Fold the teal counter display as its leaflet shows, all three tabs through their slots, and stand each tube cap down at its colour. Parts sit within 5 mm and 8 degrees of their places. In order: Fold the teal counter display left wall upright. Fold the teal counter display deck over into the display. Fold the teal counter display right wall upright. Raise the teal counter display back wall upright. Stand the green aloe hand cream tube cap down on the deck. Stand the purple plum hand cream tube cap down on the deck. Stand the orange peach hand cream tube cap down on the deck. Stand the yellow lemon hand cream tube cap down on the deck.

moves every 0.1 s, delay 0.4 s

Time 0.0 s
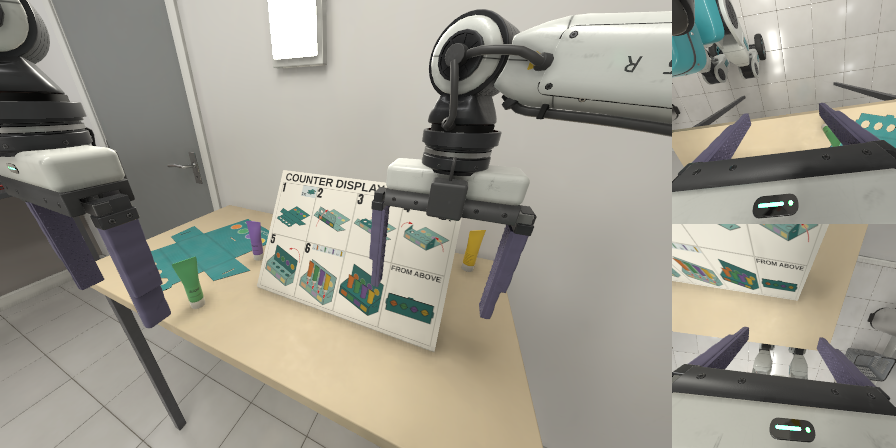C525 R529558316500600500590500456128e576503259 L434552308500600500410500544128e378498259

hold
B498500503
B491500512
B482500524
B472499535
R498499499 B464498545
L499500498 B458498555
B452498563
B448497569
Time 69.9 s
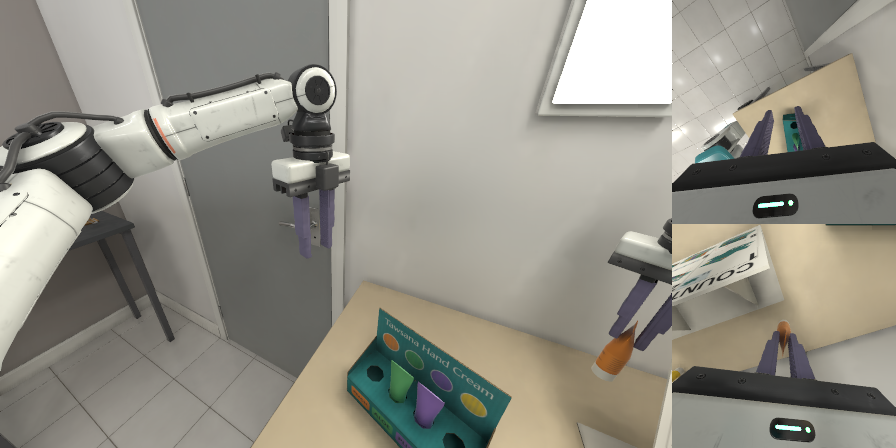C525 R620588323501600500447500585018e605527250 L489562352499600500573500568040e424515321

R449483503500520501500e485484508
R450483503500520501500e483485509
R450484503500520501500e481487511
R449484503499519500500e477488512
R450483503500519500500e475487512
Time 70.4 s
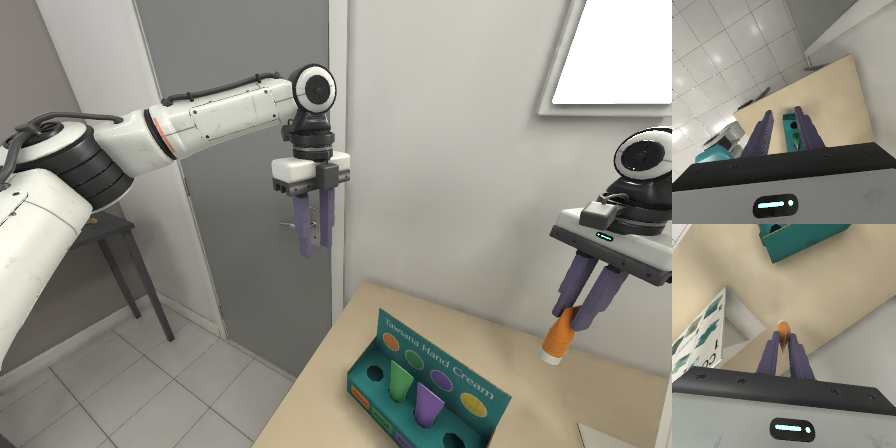C525 R589578325500600500485500599018e600517251 L489562352499600501573500568040e424515321

R450483502500520501500e474487511
R450483502500520501500e472488511
R450484503500520500500e469489512
R449489503500520500500e467491512
R448494503500520500500e465494511
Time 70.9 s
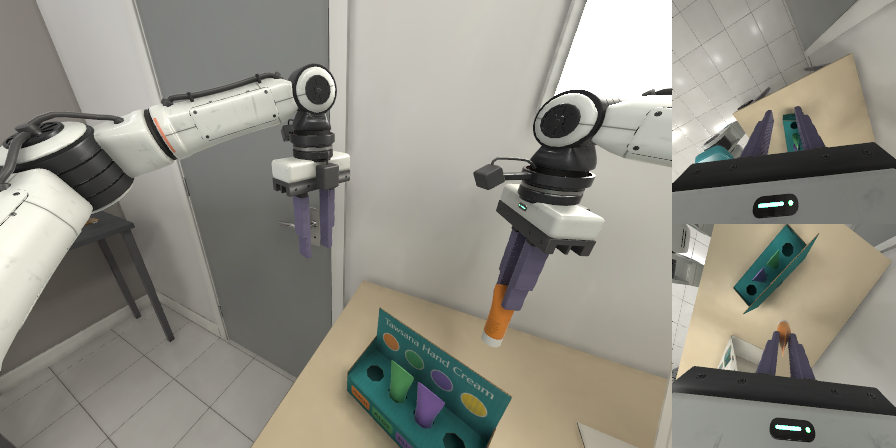C525 R561568327500600500523500597018e588510257 L489562352499600500573500568040e424515321

R448498503500520500500e463497511
R449501503500520501500e464500510
R457513503501517501500e473504508
R469527502501512500500e484509508
R482540501500507500500e497514507
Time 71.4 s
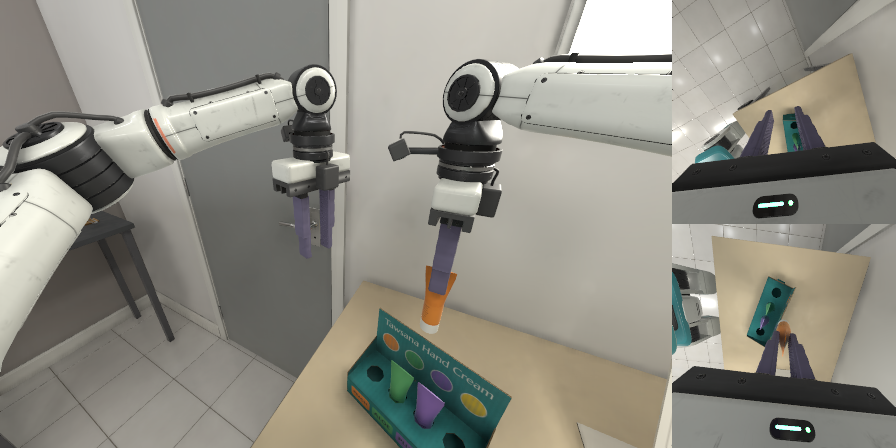C525 R533564328501600499558500582018e568506263 L489562352499600500573500568040e424515321

R491548501500504501500e504517508
R497552500e508520508
R500549500e508520507
R501530500
R500509500
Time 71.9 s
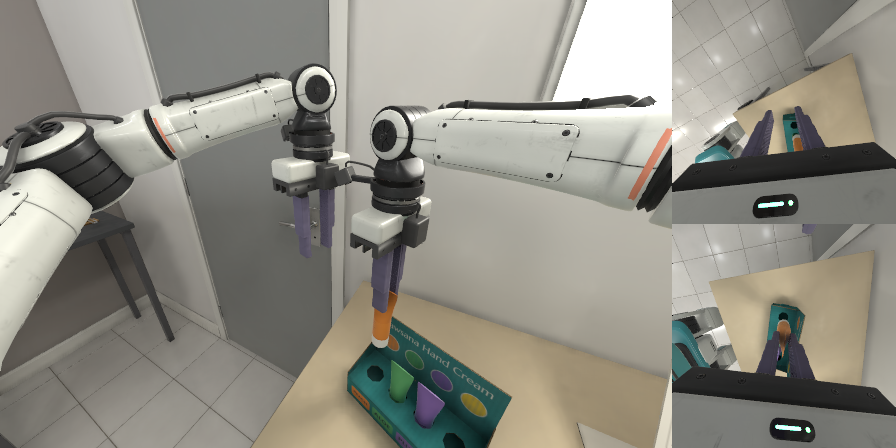C525 R518577329501600500573500568017e560510267 L489562352500600501573500568040e424515321

hold
hold
hold
R501505500
R501510500
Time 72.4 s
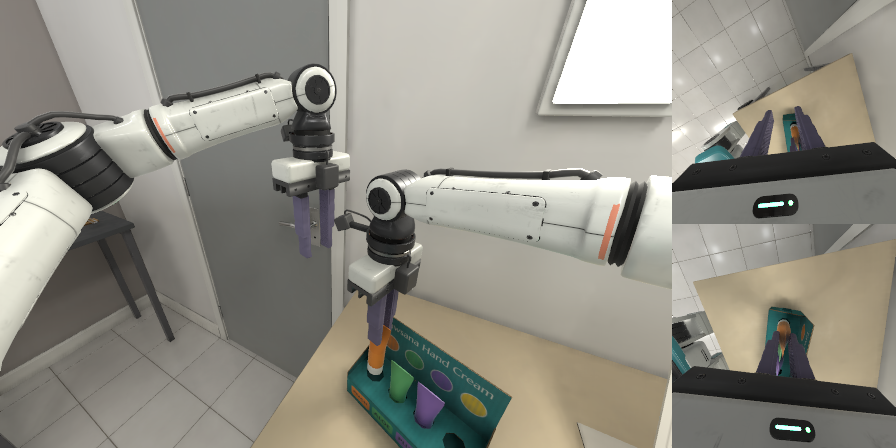C525 R518594329500600500573500568018e563517270 L489562352500600501573500568040e424515321

R501512500
R501511500
R500507500
hold
hold
hold
